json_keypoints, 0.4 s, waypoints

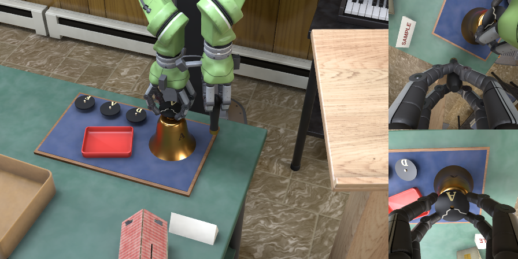R 597 -80 141, 0 0 -100, 35 94 0, 43, tips 19 -31 146, 18 28 146, -18 25 146, -18 -29 146. L 678 26 227, 0 0 -100, -100 -9 0, 0, tips 19 4 146, 18 -5 146, -18 -5 146, -18 5 146. Base. Camera 1614 -52 1065, -71 2 -70, 2 100 1
{"right": {"points": [596.6, -80.0, 260.9, 585.7, -109.2, 140.8, 607.6, -50.3, 140.9], "thumb": [19.0, -31.1, 146.1], "index": [18.4, 27.8, 146.1], "middle": [-18.4, 25.2, 146.1], "ring": [-18.4, -28.9, 146.2]}, "left": {"points": [678.0, 26.1, 347.1, 668.1, 25.4, 227.1, 688.0, 27.1, 227.1], "thumb": [18.9, 4.5, 145.7], "index": [18.4, -4.9, 145.5], "middle": [-18.4, -4.6, 145.7], "ring": [-18.4, 4.8, 145.6]}, "base": [0.0, 0.0, 0.000]}

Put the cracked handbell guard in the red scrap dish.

{"right": {"points": [594.8, -144.8, 257.1, 590.2, -168.2, 137.1, 599.6, -121.2, 137.2], "thumb": [18.5, -19.6, 143.4], "index": [18.4, 6.5, 139.8], "middle": [-18.4, 6.7, 140.2], "ring": [-18.4, -7.3, 140.1]}, "left": {"points": [678.0, 26.2, 347.3, 668.0, 25.4, 227.3, 688.0, 27.2, 227.3], "thumb": [18.2, -18.9, 131.5], "index": [18.4, 28.3, 123.4], "middle": [-18.4, 28.7, 123.5], "ring": [-18.4, -27.4, 123.4]}}
